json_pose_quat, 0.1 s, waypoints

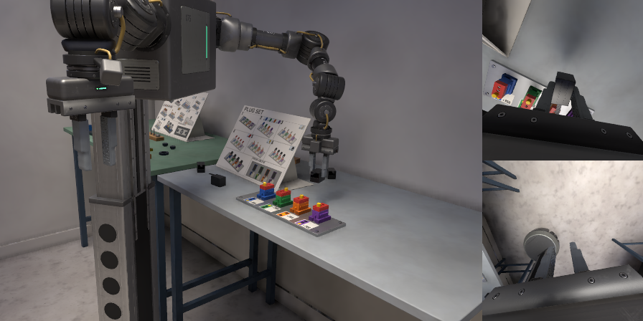R 202 -596 341, 0 1 -100, -44 -90 0, 28. L 476 230 114, 0 1 -100, 95 -33 0, 32. Base. Camera 557 -1112 503, -24 93 -26, 97 26 2
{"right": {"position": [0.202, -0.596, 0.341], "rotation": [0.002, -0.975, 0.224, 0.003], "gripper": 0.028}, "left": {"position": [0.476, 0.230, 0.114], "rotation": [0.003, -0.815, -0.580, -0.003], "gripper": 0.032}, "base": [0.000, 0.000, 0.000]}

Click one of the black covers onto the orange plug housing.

{"right": {"position": [0.201, -0.596, 0.342], "rotation": [0.003, -0.976, 0.220, 0.002]}, "left": {"position": [0.441, 0.135, 0.108], "rotation": [0.002, -0.885, -0.467, -0.002], "gripper": 0.022}, "base": [0.000, 0.000, -0.001]}
